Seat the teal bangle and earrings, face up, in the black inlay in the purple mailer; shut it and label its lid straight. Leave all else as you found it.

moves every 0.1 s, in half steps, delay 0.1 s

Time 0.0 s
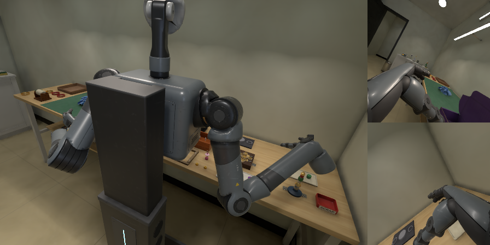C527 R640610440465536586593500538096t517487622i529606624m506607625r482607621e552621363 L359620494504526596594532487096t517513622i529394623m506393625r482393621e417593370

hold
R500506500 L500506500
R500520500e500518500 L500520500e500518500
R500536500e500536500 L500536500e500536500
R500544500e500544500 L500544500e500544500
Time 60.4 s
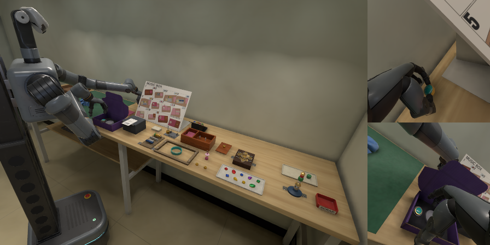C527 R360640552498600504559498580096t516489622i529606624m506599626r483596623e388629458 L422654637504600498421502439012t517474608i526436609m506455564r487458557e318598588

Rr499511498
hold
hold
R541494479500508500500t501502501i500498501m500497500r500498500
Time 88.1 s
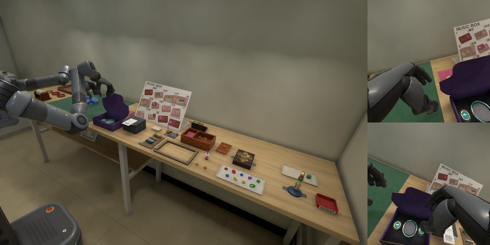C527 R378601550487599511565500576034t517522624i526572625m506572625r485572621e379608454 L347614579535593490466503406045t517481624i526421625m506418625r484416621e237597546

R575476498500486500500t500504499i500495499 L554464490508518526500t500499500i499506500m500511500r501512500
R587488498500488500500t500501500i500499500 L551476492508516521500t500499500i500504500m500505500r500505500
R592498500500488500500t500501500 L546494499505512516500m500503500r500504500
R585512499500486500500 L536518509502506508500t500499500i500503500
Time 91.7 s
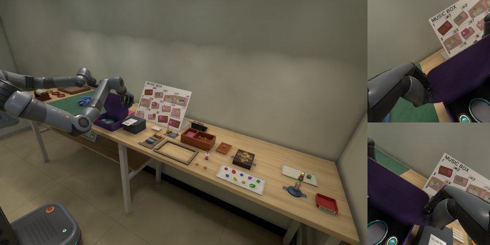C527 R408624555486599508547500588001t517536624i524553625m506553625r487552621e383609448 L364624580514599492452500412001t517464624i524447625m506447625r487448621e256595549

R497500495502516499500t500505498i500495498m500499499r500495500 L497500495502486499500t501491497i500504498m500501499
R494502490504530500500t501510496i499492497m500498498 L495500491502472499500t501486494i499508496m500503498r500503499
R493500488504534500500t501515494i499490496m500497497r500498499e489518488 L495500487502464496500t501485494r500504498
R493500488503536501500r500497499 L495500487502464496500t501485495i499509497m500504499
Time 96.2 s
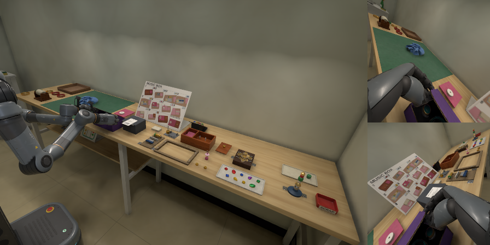C527 R394639535503540591599512491005t517533624i524555625m506554624r487552621e356634407 L355638558575541552561489422000t517464624i524447625m506448624r487451621e248630512

Rt500490500i502517500m500516500r499513500
Rt500490500i502519499m500516500r499512500
Rt500495500i501510499m500509500r499510500
Ri500501500m500502500r499507500
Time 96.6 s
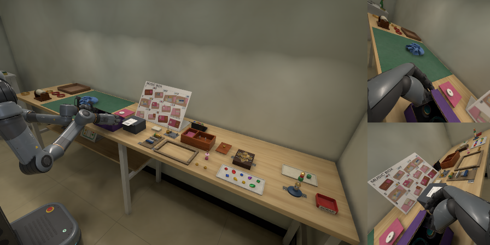C527 R394639536503541591599512492030t517524624i526571624m506569624r486564621e356634407 L355638558575541552561489422000t517464624i524447625m506448624r487451621e248630512

hold
Rm500499500
Ri500499500
Ri500499500
hold
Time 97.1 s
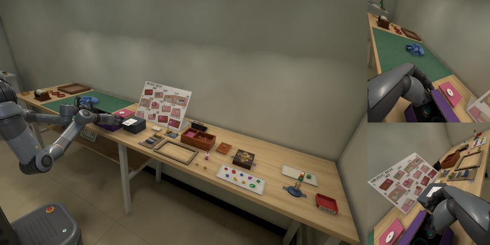C527 R394639536503541591599512492029t517524624i526569625m506569624r485569621e356634407 L355638558575541552561489422000t517464624i524447625m506448624r487451621e248630512

hold
R497498483500502500500t500497500i500503500m500502500r500503500
R495494464499504498500t500498500i500502500
R504486451t500495500i500505500m500505500r500505500
R519480450t500498500i500502500m500502500r500501500
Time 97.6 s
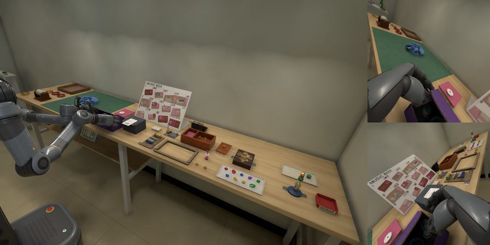C527 R394637529505541591599511490034t517522624i526572625m506572624r485572621e354634402 L355638558575541552561489422000t517464624i524447625m506448624r487450621e248630512

R538476455497498499500t500494500i501505500m500506500r500505500e527486459
R551474468494492497500t500498500i500501500m500501500r500501500e548480468
R544466493487484494500t500494500i501506500m500506500r499506500e566474490
R532456516478478490500t500499500i500501500m500501500r500502500e580466511
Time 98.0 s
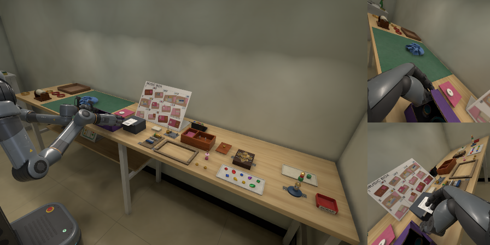C527 R403632522500546589600508496042t517517624i526576625m506576624r485576621e363630395 L355638558575541552561489422000t517464624i524447625m506448624r487450621e248631512

R522452526475476489500t500494500i501506500m500506500r499507500e586460524
R515454530477476488500t500498500i500501500m500501500r500501500e581458527 L500502500
R500464532477476488500t500493500i501507500m500506500r499506500
R486474536475476489500t500498500i500502500m500501500r500501500
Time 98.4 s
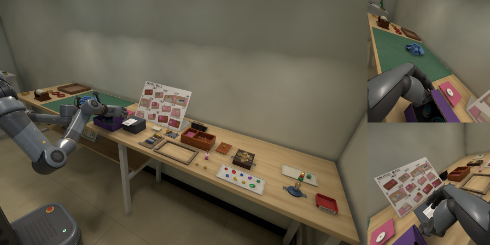C527 R405623528490561578599500513051t517513624i527580625m506580625r484581621e380621401 L355638558575541552561489422000t517464624i524447625m506448624r487450621e248630512

R472482539475474489500t500494500i501507500m500507500r499506500
R466486541477474488500t500498500i500502500m500502500r500502500
R460490542477476488500t500493500i501507500m500507500r499507500
R455494542477476488500t500497500i500502500m500503500r500503500
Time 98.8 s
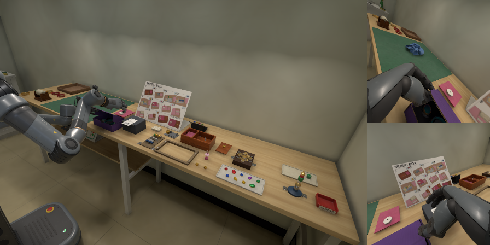C527 R398620536482576563595495532061t516508624i527586625m506586625r484586621e389615412 L355638558575541552561489422000t517464624i524447625m506448624r487450621e248630512

R449498543480478489500t500492500i501507500m500508500r499507500e521474560
R444500544481480490500t500496500i500503500m500503500r500503500
R443502542482480492500t500492500i501507500m500507500r499507500
R444504539482482492500t500496500i500504500m500504500r500504500
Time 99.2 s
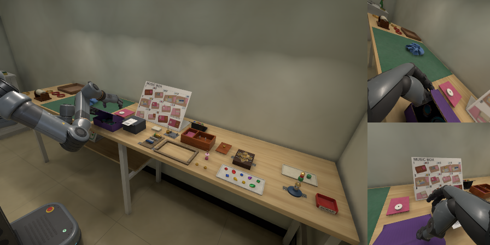C527 R386621545480586547588494548075t516501624i528592625m506592625r483592621e392611426 L355638558575541552561489422000t517464624i524447625m506448624r487450621e248630512

R452508525487486494500t501492500i501508500m500509500r499509500
R467510510493490495500t501492499i501508500m500509500r499508500
R483508503i501507499r499507500 Lt502492497i500502499
R496502500498498501500
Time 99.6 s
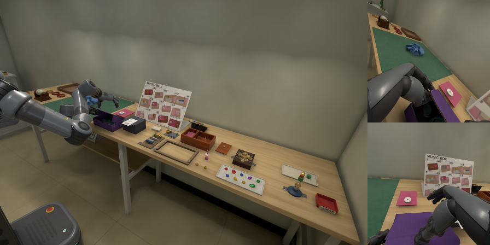C527 R378623549480590539583495555095t517491623i529602625m506603625r482602621e391610432 L355638558575541552561489422000t517464624i524447625m506448624r487450621e248630512

Ri500501500
hold
Lt501494499r500502499
Lt500498500i500501500r500501500
Lt500501500i500499500m500499500r500499500
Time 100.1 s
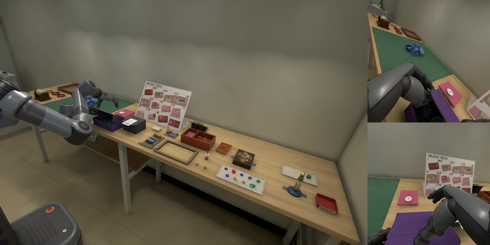C527 R379623549479590539583495555096t517491623i529603624m506603625r482603621e391610432 L355639558575541552561489422001t517465624i524447625m506448624r487450621e248630512

Li500499500m500498500r500498500
Lt500502500i500498500m500497500r500498500
Lt500502500i500497500m500497500r500497500
Lt500505500i501492500m500493500r499493500
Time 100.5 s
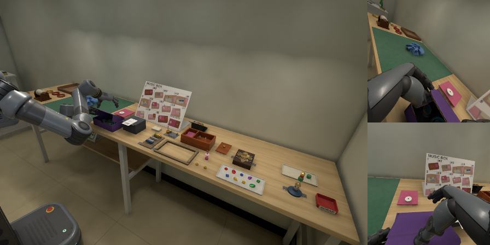C527 R379623549479590539583495555096t517491623i529603624m506603625r482603621e391610432 L355639558575541552561488421005t517467624i524445625m506445624r487448622e248630512

Lt500510500i501487500m500487501r498483499
Li501488500m500488501r499485500
Lt500505500m500492500r499490500
Lr500496500
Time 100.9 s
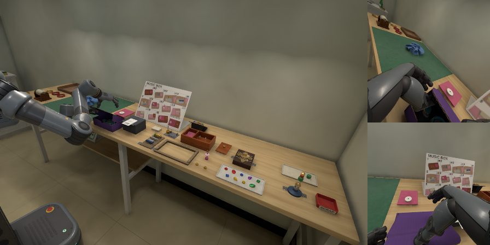C527 R379623549479590539583496555096t517490623i529603624m506603625r482603621e391610432 L355639558575541552561488421027t517475624i525432625m506432625r486432621e248630512

hold
hold
hold
L496496486500504500500e492508482
L489492474500506500500e482514464
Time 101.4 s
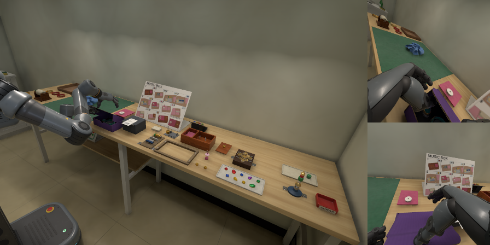C527 R379623549479590539583496555096t517490623i529603624m506603625r482603621e391610432 L355638556576541551560488421028t517476624i526431625m506431624r485431621e247631511

L475486473e475516457
L460480479e466512457
L446482499e450504473
L439486519500502500500t500495500i500503500m500502500r500503500e439492494
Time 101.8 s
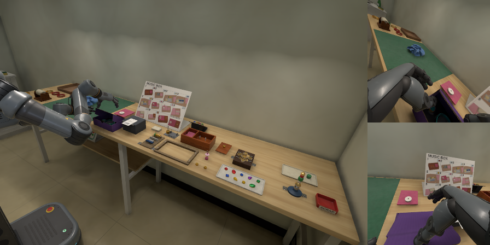C527 R379623548479590539583496555096t517491623i529603624m506603625r482603621e391610432 L345635553576541550559488420028t517476624i526431625m506431624r485431621e240633503

R496504498500502496500 L461488529503514505500t500493500i500505500m500504500r500505500e442482520
R494508494499502494500 L490488534504528511500i500505500m500504500r500505500
R493510492496502493500 L504488535505534513500t500494500i500505500m500505500r500505500
R495510491496504493500t499499500 L506488534506534515500t500495500i500505500m500504500r500505500
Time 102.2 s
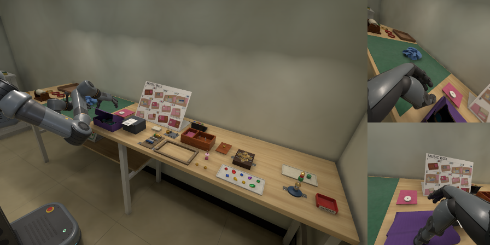C527 R378624547484591538584493554096t518491623i529603624m506603625r482603621e391610432 L342632560581546535541495409014t517468624i525437625m506436624r486437621e229628509

R495510491498504492500 L506488534506534515500t500495500i500505500m500505500r500505500
R493510492498502492500 L504488535505534513500t500495500i499505500m500505500r500505500e467458551
R493510492498502492500 L504488535505534513500t500495500i499506500m500505500r500505500e469452555
R493510492497502490500 L506488534504532514500t500495500i499506500m500505500r500505500e474450552
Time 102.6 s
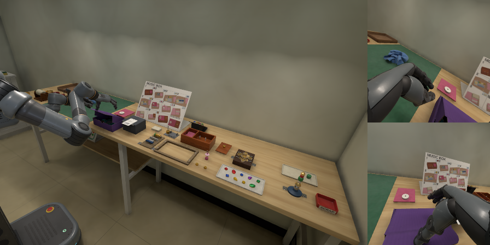C527 R377626546489592537585489552096t517490623i529603624m506603625r482603621e390611432 L344630566583553518520502402004t517463624i524443625m506442624r486442621e222619520

R493512492497502490500 L506488534504532514500t500495500i499506500m500505500r500506500e477444552
R494512494497502490500 L506488534506534515500m500505500
R494510494496502489500 L508488534506534515500t500498499i500502499m500501500
R493510495496502489500 L512490532504534514500t501489496i499507497m500502499
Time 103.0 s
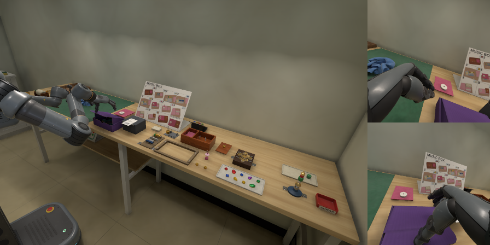C527 R376629544499594534584483551096t517490623i529603624m506603625r482603621e389611433 L346628574578563497491507401000t517459624i524447625m506447624r487448621e218607532

R493512495496502489500 L519496528504534514500t501486495i499508497m500503499r500501500
R494512494496502489500e501496506 L527500523505532513500t501491497i500506498m500502499
R494512494497502490500e501496506 L541504518506532515500t501497499i500504499m500501500
R494512494497502490500 L549510513505534516500m500500499
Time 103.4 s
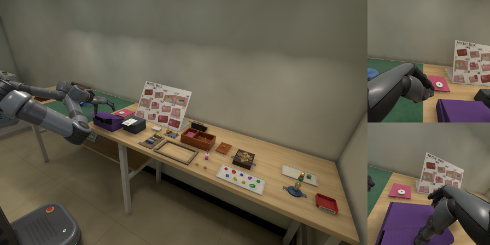C527 R375631543506595531584478550096t517490623i529603624m506603625r482603621e389611434 L351628577569570483468508406000t516457623i524447625m506447624r487449621e222595542

R494512497496502489500 L556514509504534514500i500503499m500500499
R494512497497502488500 L561516506505532513500m500500499
R494514497497500488500 L565518504506534515500m500500501
R494514497497500488500 L566518506505534516500m500500501
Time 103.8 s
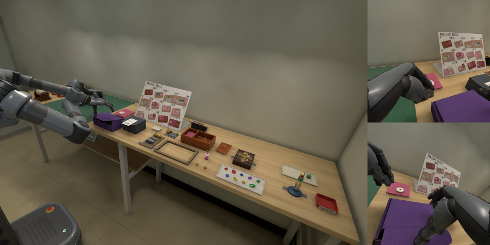C527 R373634542516594529582471550096t516490623i529603624m506603625r482603621e388611436 L366633579553579468441507419000t516458623i524447625m506447624r487449621e237585551

R494512497497502488500 L568518505505534516500e596436530
R496514498496502489500 L566518506505532513500t500497499e602442520
R496514498496500489500 L565518504507530512500
R494512497497500488500 L564522500505528513500
